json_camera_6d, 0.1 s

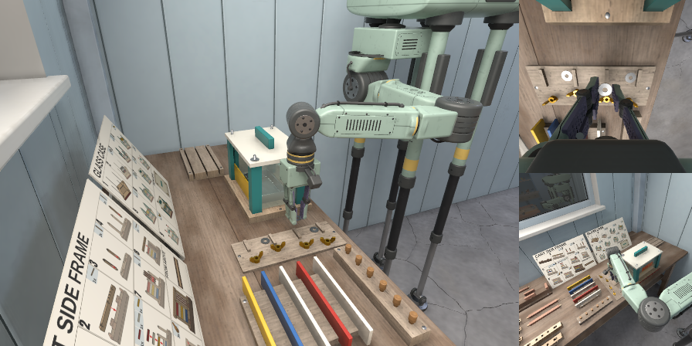R 97 103 799, 1 89 45, 94 -16 31, 21. Base. Camera 1252, -1 -89 -45
{"arm": {"position": [0.097, 0.103, 0.799], "rotation": [-0.346, -0.417, 0.840, 0.938, -0.161, 0.307], "gripper": 0.021}, "base": [0.000, 0.000, 0.000]}

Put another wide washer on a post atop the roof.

{"arm": {"position": [0.097, 0.053, 0.779], "rotation": [-0.347, -0.420, 0.839, 0.938, -0.165, 0.305], "gripper": 0.000}, "base": [0.000, 0.000, 0.000]}
